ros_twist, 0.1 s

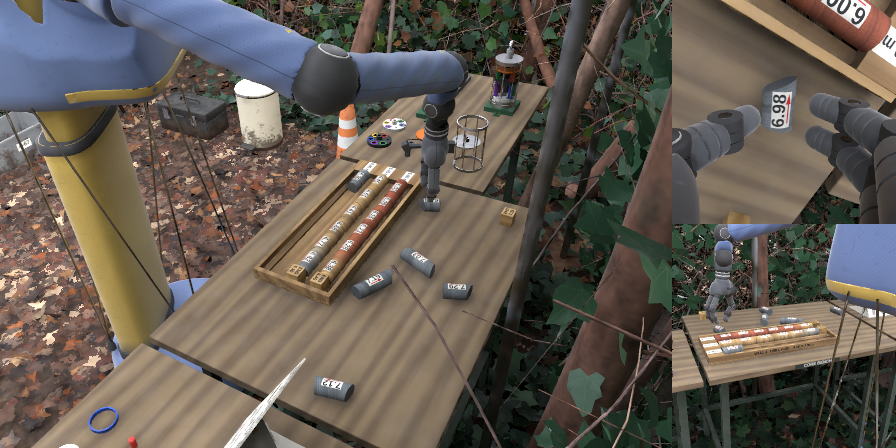R 822 -113 75, 0 12 -99, 6 99 12, 39, tips 0 -31 176, 15 30 178, -15 30 178. Base. Camera 605 -1410 953, -3 79 -61, 100 1 -4

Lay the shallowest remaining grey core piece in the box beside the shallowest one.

twist: {linear: {x: 0.004, y: 0.003, z: -0.003}, angular: {x: 0.00, y: 0.00, z: 0.00}}
gripper: {position: 0.039}
thumb: {thumb_x: 0.000, thumb_y: 0.000, thumb_z: 0.000}
index: {index_x: 0.000, index_y: 0.000, index_z: 0.000}
middle: {middle_x: 0.000, middle_y: 0.000, middle_z: 0.000}
cmd_vel: {linear: {x: 0.000, y: 0.000}, angular: {z: 0.00}}
